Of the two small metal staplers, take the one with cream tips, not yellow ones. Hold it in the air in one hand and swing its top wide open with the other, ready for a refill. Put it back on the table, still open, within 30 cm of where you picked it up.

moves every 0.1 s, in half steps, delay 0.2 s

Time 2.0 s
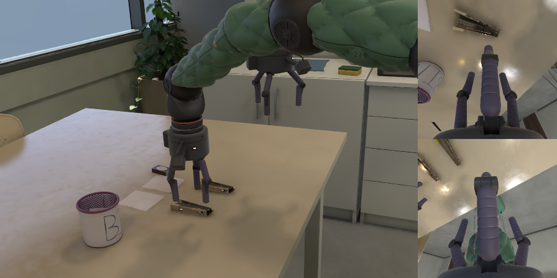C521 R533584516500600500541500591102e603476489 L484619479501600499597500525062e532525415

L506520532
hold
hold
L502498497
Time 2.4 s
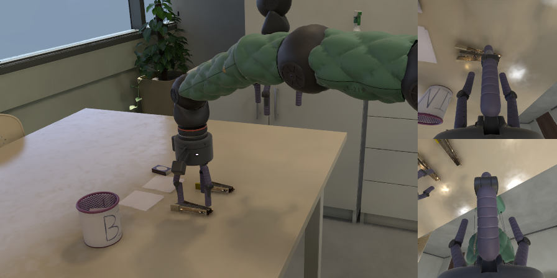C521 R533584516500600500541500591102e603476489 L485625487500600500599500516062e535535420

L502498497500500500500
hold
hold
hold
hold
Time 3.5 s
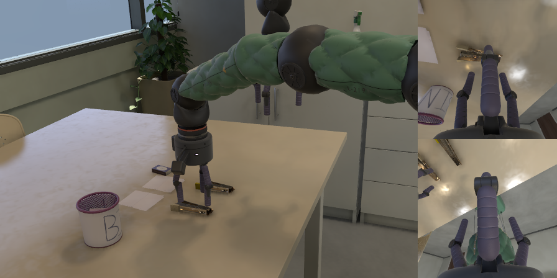C521 R533584516500600500541500591102e603476489 L485624487500600500599500516062e535536421

hold
L500514500500502500500
L497532501500504500500
L497546501
L498546499
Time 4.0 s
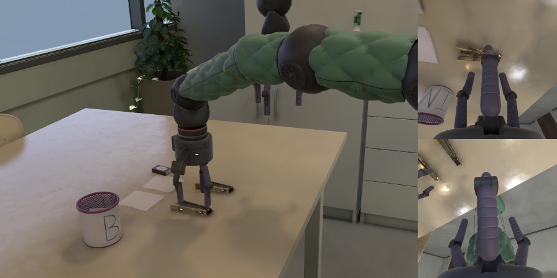C521 R533584516500600500541500591102e603476489 L485625487500600500599500516062e535535420

L501528498
hold
hold
hold
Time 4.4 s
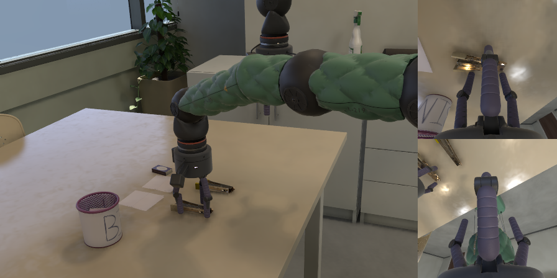C521 R533584516500600500541500591102e603476489 L484633488500600500599500514062e536545422

L503498495500500500464
hold
hold
hold
hold
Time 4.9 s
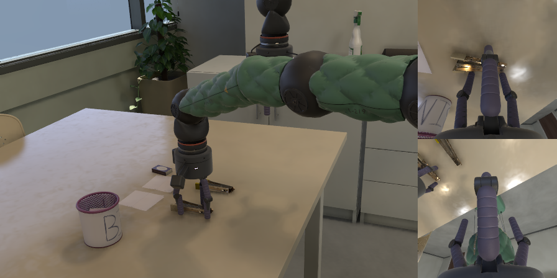C521 R533584516500600500541500591102e603476489 L484633488500600500599500514062e536545422

hold
hold
hold
hold
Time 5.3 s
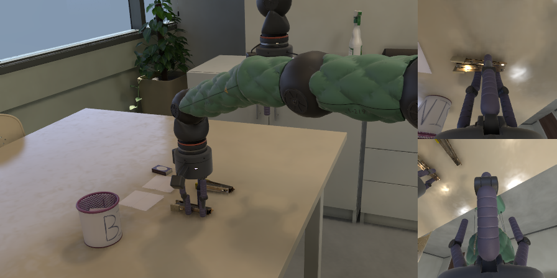C521 R533584516500600500541500591102e603476489 L484633488500600500599500515027e536545422

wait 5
R496502495489502507460 L503484495
R490508494474504515460 L503472495
R482516491459506524460 L503456495
R477520491449508530500 L503446495
R474524489441510534500 L505440496500502500500
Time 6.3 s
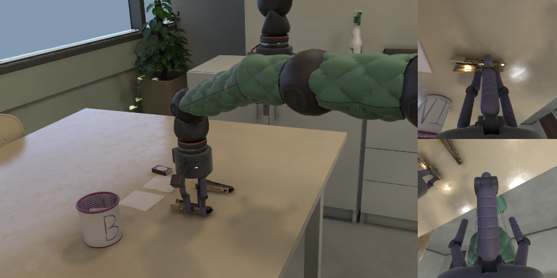C521 R532585516497600495542506591102e603477490 L484632488500600500599500515027e536544422

R471522489439512538460 L505436496
R471520489438512540468 L508436495
R470518491438512540500 L510434492500504500500
R469518490438510540500 L517434487
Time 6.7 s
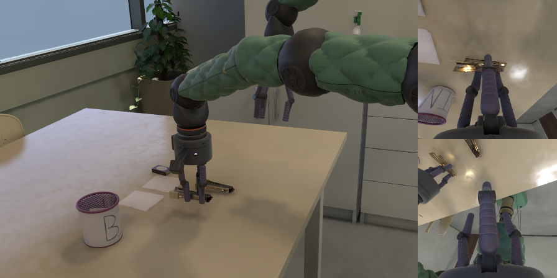C521 R527589514477590462542544579062e604486500 L485622488500600500599500514027e536534421

R470518488437510539500 L521434485500506500500
R468518487437512539500 L530436481500508500500
R467518485437512539500 L537440478500510500500
R461516479437512539500 L542442477500510500500
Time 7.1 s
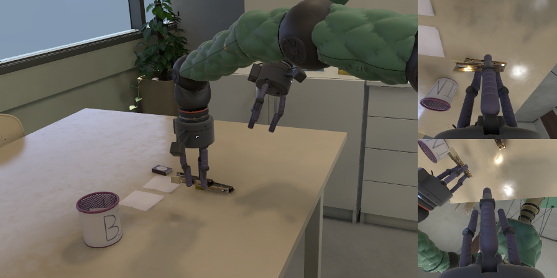C521 R523592513460569440535572560049e602496507 L487613487500600500599500512027e536525419

R457516471438512540500 L546444474501510498500
R444514454440510536500 L546446474501512498500
R434514436445510532500 L546448474501512498500
R430510427456508527500 L542452477500510500500
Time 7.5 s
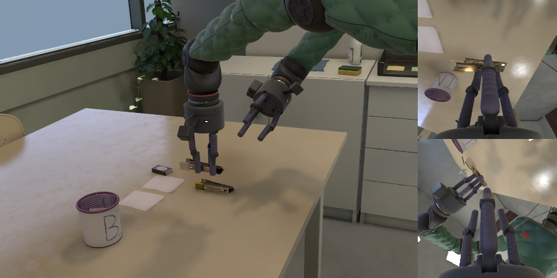C521 R517596511445535424520594528049e599513515 L493604484499600500600501507027e537511414

R438506429467506520500 L534460479500508500500
R459500449481504512500 L523472486
hold
hold
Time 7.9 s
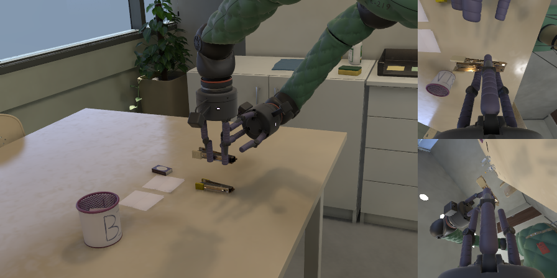C521 R505598500438503422504600500049e590530514 L500596480499600501600501500027e541499409

hold
hold
hold
hold
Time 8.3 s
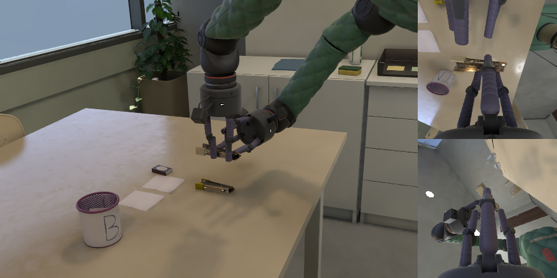C521 R503598498437500422503600497049e589531513 L501595480500600500600500499027e541498409

hold
R500494496
R501492494 L499498497
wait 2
L501496498
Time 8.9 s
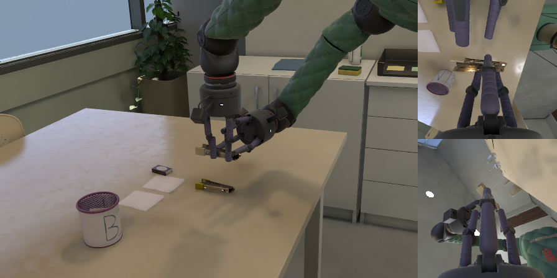C521 R503598497437500422503600497049e589530513 L501596480500600500600500499027e541499409

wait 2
R486498484500496500500
R474500470500494500500
R464502459500492500500
R465502458500494500500
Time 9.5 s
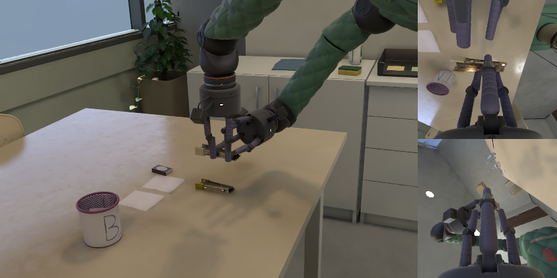C521 R502598496438500421503600497049e588531512 L501596480500600500600500499027e541499409

R469500462
R478498468500498500500
R486498477
R494496487
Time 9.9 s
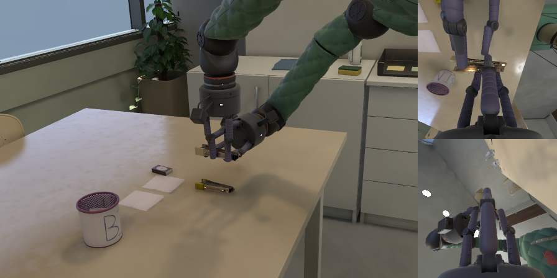C521 R497598490441500419503600497049e583533510 L501596480500600500600500499027e541499409

hold
hold
R501496498502500501460
R501496498502500501460
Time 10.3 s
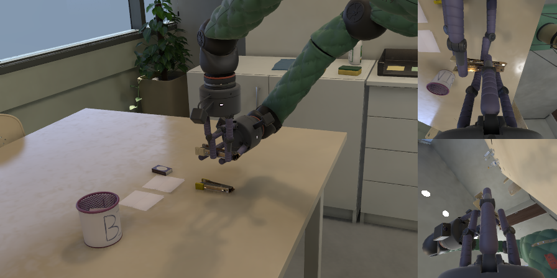C521 R495598488441500419503600497049e583533509 L501596480500600500600500499027e541499409

R501496498500500500460
hold
R502496497500500500462
hold
hold
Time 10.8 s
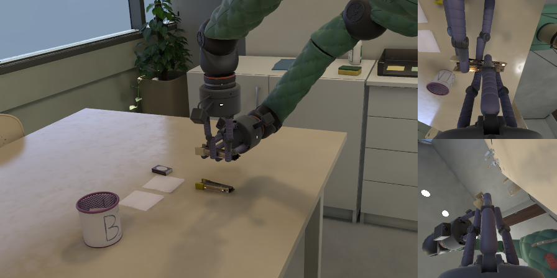C521 R495599488441500419503600498024e583533509 L501596480500600500600500499028e541499409

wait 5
L501498498500500500522
hold
hold
hold
hold
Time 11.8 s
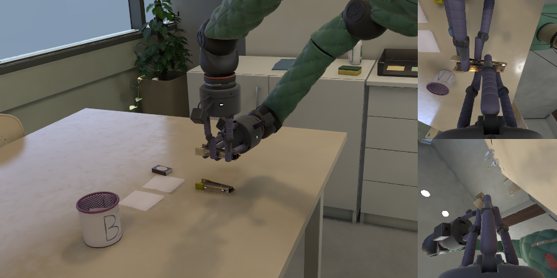C521 R495599488441500419503600498023e583532509 L501596480500600500600500499027e541499409

L502496497
hold
hold
R501496498 L502486497
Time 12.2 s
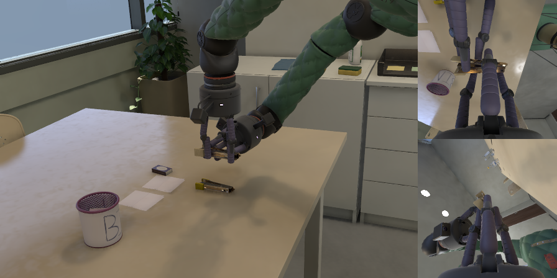C521 R495598488441500419503600498023e583532509 L501596480500600500600500499050e541499409

L500468496
L495450497
L486442501
L466450505500498500500
L442468511500496500500
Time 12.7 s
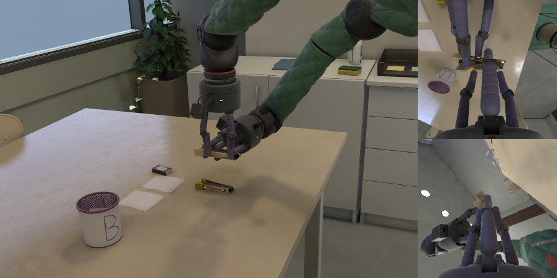C521 R495598488441500419503600498023e583532509 L501592480500600500600500499050e541497409

L423490514498494499500
L415502516500494500500
L429516513500494500500
L450530505
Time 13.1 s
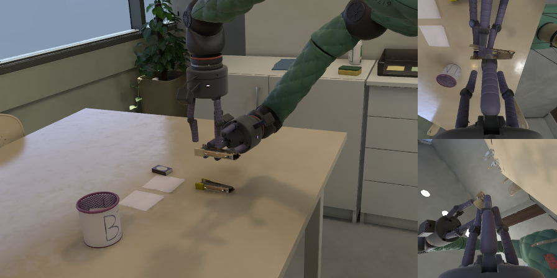C521 R495598488441500419503600498023e583532509 L493586481500600500600500501050e539501410

L477540500
L492546498
L500538496
L502524497
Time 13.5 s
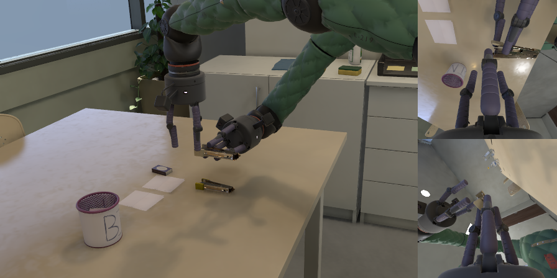C521 R495599488441500419503600498023e583532509 L483591483500600500600500504050e536515415

hold
L502500497
hold
hold
